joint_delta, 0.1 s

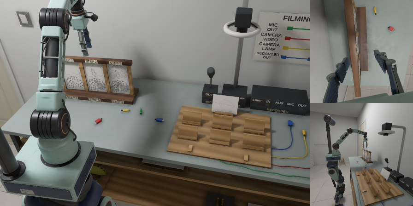R joints -5 37 9 61 -7 81 94, 621 92 313, 2 -3 -100, -99 -16 -2, 76. Torso joints 422. Base. Camera -687 -535 1021, 77 18 -61, 18 -98 -5

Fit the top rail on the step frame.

R510451517626487415427505
